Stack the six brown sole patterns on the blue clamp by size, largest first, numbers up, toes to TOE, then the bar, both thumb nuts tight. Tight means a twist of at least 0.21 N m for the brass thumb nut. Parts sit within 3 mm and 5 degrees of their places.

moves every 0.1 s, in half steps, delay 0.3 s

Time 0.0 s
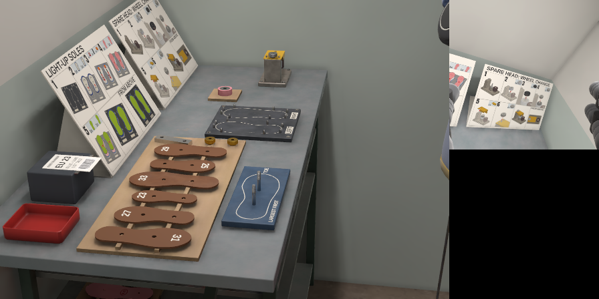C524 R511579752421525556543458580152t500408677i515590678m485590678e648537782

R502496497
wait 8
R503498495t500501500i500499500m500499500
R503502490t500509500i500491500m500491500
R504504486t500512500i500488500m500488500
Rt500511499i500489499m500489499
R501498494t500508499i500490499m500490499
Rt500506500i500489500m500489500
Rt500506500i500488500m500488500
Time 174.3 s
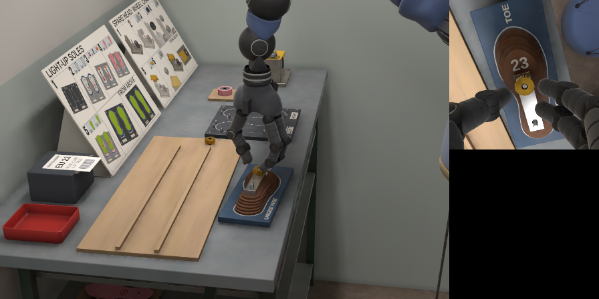C524 R515674630500600500587500451030t500473676i515526679m485525678e532549730

R503508495502418501500
R504510498502444501500
R504510498500474500500e499506502
R504508498
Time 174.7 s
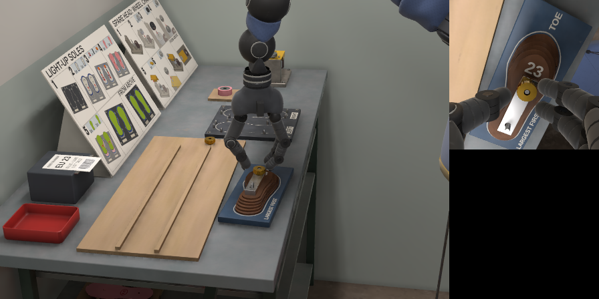C524 R515675631500600500598500517030t500473676i515526679m485525678e532549730

R503504499
R501502498
hold
hold
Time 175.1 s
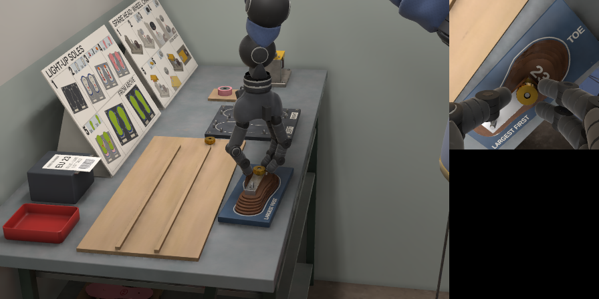C524 R515678631500600500591500542030t500473676i515526679m485525678e531550729

R504496498
Ri500498499
Rt500504500i500494499m500496500
hold
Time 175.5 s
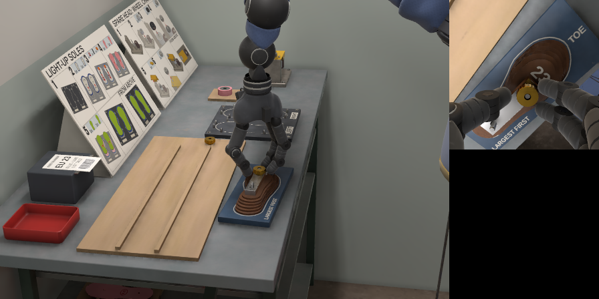C524 R515679631500600500591500542030t500473676i515526679m485525678e531550729

Rt500504500m500496500
Rt500504500i500501500m500496500
Rt500504500m500496500
Rt500504500m500496500
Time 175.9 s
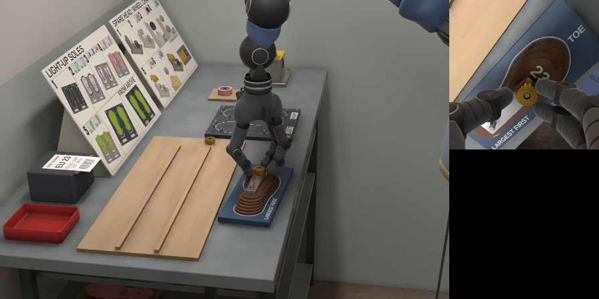C524 R515679631500600500591500542022t500477676i515522678m485521678e531550729

Rt500503499i500497499m500498499
Rt500509496i500491497m500493497
Rt500516493i500487496m500488495
Rt500517493i500486496m500487495
R502498501501508498500t500513495i500489497m500491497
R500498500503518495500t500515494i500488496m500491497
R499498502504536493500t500517493i500486495m500489496
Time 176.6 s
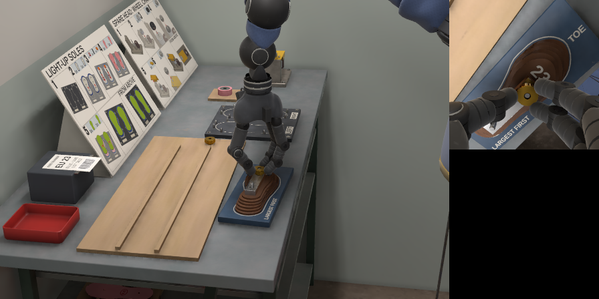C524 R515679630500600500591500542016t500481676i515521677m485517677e531550729

R499498502501554494500t500519492i500485495m500487496e498512508
R501498503500560496500
R503498502499556497500t500515494i500488496m500488496
R503498499500546500500t500512495i500492497m500489496
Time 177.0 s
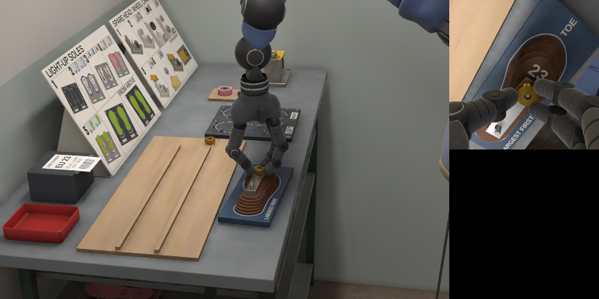C524 R515679631504600501598496519014t500482675i515520677m485517677e530551729

R503498499500536500500t500514494i500491497m500487495
R504498498500524500500t500516493i500489496m500485494e503504506
Rt500517492m500484493
Rm500484494
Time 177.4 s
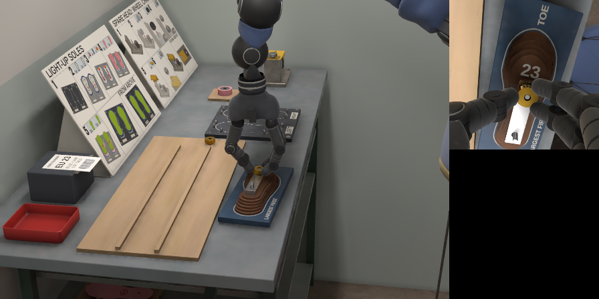C524 R515679632505600499599495485013t500482675i515518677m485518678e531554732

hold
Rm500485494
R502498497500510500500
R504498498500522500500
R503498499500534500500
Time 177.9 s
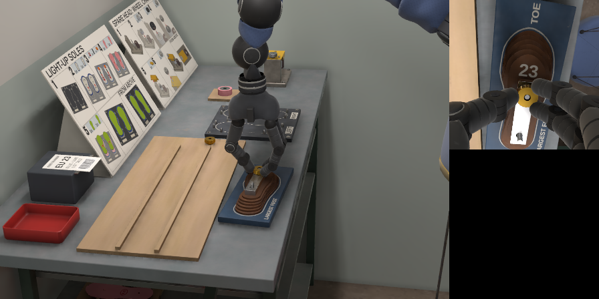C524 R515679632505600499598494481013t500482675i515518677m485518677e531553732

R503498499500544500500
R503498499500544500500e505508512
R504498498500538500500
R502498497500524500500
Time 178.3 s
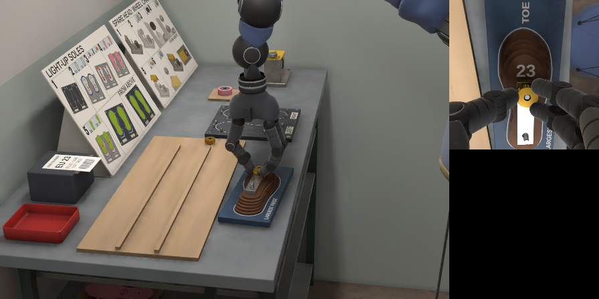C524 R515679632505600497591494460013t500482675i515518677m485518677e531555733

R502498497500512500500
hold
hold
R502498497500514500500
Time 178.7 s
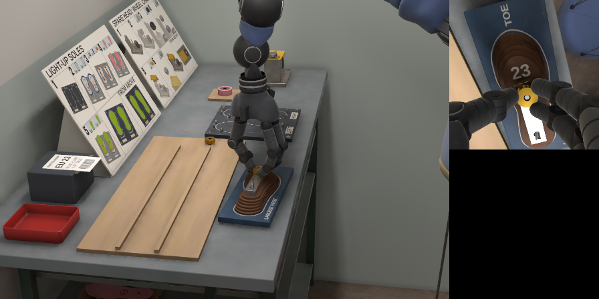C524 R515679632505600497583494444013t500482675i515517677m485518677e532555734

R502498497502528501500
R504496498503540502500
R504496498502546504500
R502496497502542504500e500500500
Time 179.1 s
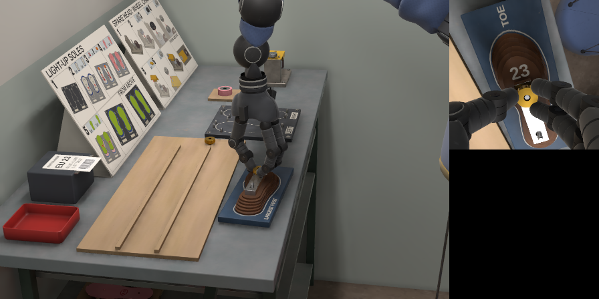C524 R515679632505600496579494439013t500482675i515517677m485518677e532555734

R502496497504534505500
R502496497503520502500
hold
hold
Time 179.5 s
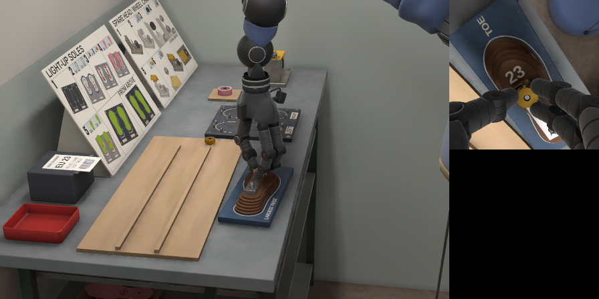C524 R515679632502600498559497419013t500482675i515517677m485518677e532556734

R499496497502500501500t500514494i500493497m500487495
R500496496503498502500t500505498i500498499m500496498
R500496496502486504500t500499500i500501500m500501500
R500494496501470503500t500498500i500502500m500502500
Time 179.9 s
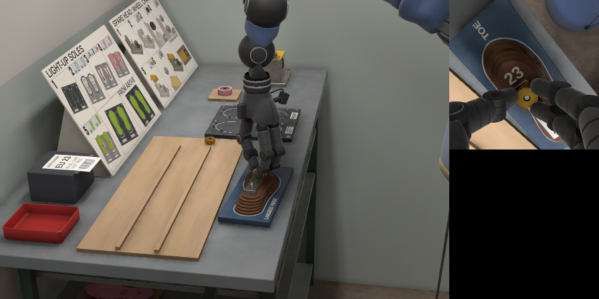C524 R516679632501600499555498416013t500482675i515517677m485519677e531555733

R500494496500442500500t500497500i500503500m500503500e503496499
R500494496500416500500t500497500i500503500m500503500
R500496496502404501500e502492497
R500496496502402501500
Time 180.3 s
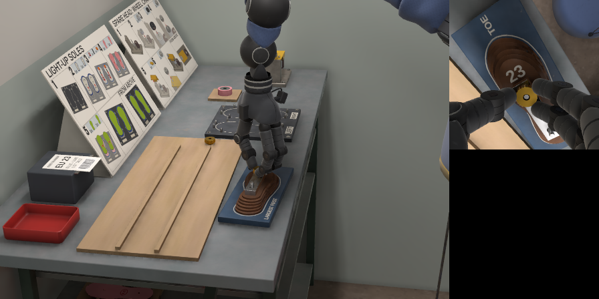C524 R515678632500600500567500426018t500479676i515519677m485520677e531554732

R500498496500404500500m500501500e503494499
R502500497500408500500
R504500498500416500500i500499499
R504498498500430500500e503498499
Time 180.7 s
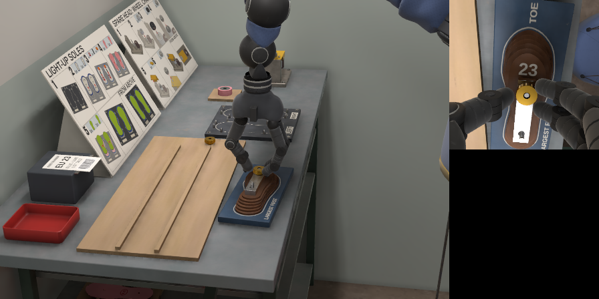C524 R515678631500600500600500493024t500476676i515522677m485523677e531551730

R502498497500458500500
hold
Ri500499500
hold
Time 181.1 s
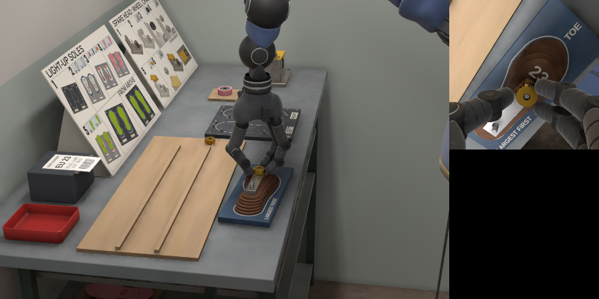C524 R515679631500600500591500541024t500476676i515522677m485523677e531550729

Rt500502501i500503502m500497501
Rt500503501i500503501
Rt500504501m500496501
Rt500505500m500495500
Rt500503500m500499500
Rt500506498i500495499m500494498
